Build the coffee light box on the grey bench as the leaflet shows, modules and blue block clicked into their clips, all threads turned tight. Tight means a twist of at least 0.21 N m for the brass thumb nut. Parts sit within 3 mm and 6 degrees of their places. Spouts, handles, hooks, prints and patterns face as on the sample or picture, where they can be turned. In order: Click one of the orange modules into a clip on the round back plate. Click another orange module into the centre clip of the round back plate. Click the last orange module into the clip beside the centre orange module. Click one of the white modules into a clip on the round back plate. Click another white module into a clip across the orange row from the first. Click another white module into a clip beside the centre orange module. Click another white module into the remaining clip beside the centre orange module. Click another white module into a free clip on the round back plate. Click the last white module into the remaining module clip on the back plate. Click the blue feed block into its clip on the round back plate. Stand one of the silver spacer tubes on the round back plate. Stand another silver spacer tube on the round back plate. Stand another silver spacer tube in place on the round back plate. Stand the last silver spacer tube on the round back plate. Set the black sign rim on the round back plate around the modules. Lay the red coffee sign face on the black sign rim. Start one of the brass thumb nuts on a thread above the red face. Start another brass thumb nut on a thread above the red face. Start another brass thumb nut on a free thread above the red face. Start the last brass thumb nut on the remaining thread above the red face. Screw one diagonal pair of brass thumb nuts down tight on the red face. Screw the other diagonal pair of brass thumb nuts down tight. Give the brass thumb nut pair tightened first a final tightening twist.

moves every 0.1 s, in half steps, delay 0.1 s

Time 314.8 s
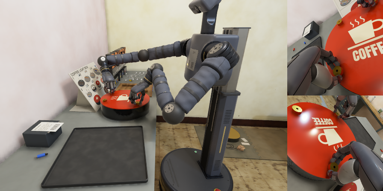C522 R446603518501600498546497411019t516528624i523561624m506563624r490540562l479540556e501549567 L492602470498600500599502514020t514471624i523436625m506437624r490460563l479461557e533585401

R498498499502598501500t500515496i500496499m500493498r500500497l500500498e551506599 L497500500500598500500t502483495r500500497l500500498
R497498500499598502500t500512496i500497499m500494498l500500498 L499500502500600500500r500500497l500500498
R497500500499590502500t500512497r500501497l500500498 L499498502502590501500
R497498500497580500500l500501498e528478548 L499498502503580500500t501483495r500499497l500499498
R497498500497574500500 L499498502503576500500
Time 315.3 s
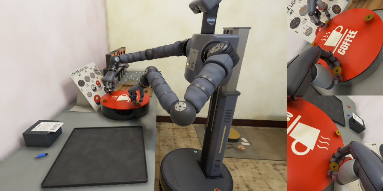C522 R445603517499600499462499408019t516529624i524561625m507564625r490540558l479540553e513550589 L492602470499600500575501434020t514471624i523435625m506437624r490460559l479460554e538575382

R497500500500574500500t501512497r500501499l500501499e513492518 L499498502502574501500
R499500502500574500500l500501499 L499498502502572501500r499499498l500499498
R499500502500576500500t501514496i499495499m499492497r499501499 L500500503500574500500
R498500503500582500500t501515496r499501499 L500500503500582500500
R498500503500588500500t501514496r500501499 L500498503500588500500t501484495r500498499
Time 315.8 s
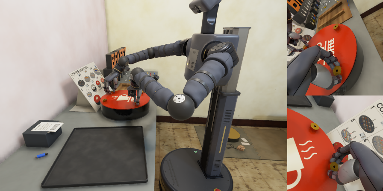C522 R445603517499600500411499455019t516529624i524561625m507564625r490542556l478542551e516547593 L492602470500600501513501401020t514471624i523435625m506437624r490459556l478459551e535566379

R498500503500596500500t501511497i499496499m499493498r500501499 L502500504500596500500
R498500503500600500500t500511497e463518437 L503500502500602500500
R499500504500602500500 L503500502498604499500
R501500506500600500500t500509498i499496499m500495498 L503500502498600499500t500487497i499506499m500504499
R502500504501568498500t500504499i500499499m500498499 L503498502498568499500t500495499i500502500m500502500
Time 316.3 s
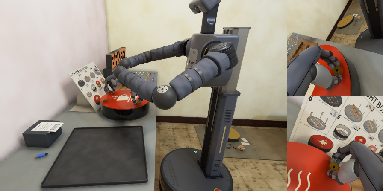C522 R445603517498600500410498544019t517529625i524561625m506564625r490543556l478542551e508553580 L492603471501600502429502430020t514471624i524435625m506437624r490457556l478459551e522563393

Rt499500500i500501500m500501500 Lt500501500i500499500m500499500
R503498502501470498500t500499500i500503500m500503500e508486529 L504500501497470500500t500502500i500498500m500498500
R503500502500422500500t500497500i500504500m500504500 L504500501497422500500t499502500i500497500m500497500
R502500501500398500500t499497499i500504500m500504500 L503500500500402500500i500498500m500498500e551516423
R503498500500394500500m500502500 L500500500500398500500i500500499
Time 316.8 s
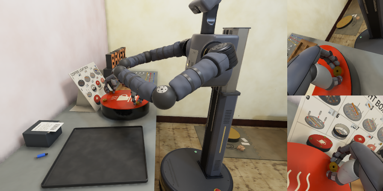C522 R445603518499600501404499529026t518525625i524565625m506567625r490543556l478542551e508553579 L492602471501600501443501418026t513475625i524432625m506434625r490457556l478459551e522564394

R503498500499400502500 L500500497500402500500i500501500
R503500500497406500500t499500500i500502500r500499502l500499501e525470546 L501500498500408500500t502499499
R503498500498412499500r500498506l501498505 L500500500500416500500e537514466
R501496498499420502500t499501500r500499504l500499504 L500500500502424501500t501501500r500501502l500501501
R500498500498426503500r500499507l500499503 L501500498500426500500
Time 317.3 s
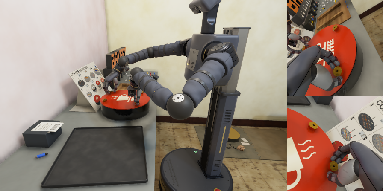C522 R445603517500600500417500444029t516524624i524568625m506568625r490541559l478540554e515546593 L492602471500600501526501403027t514475624i524433625m506434624r490457556l478459551e534566379

R500498500497428500500l501498503 L501500498500426500500l500500501
R500498500497428500500r500499505l501498503 L500500500500426500500i500499500m500499500r500500502l501501503
R500498500499424502500r500500502 L498500499500426500500m500498501l501501504
R500500500500414500500l500500501e473534448 L498502499500416500500r500502506l500501502
R501500498500404500500t499502500i500498500m500498500l500501502 L500502500500404500500t501497500i500502500m500501501r500502507l500501505
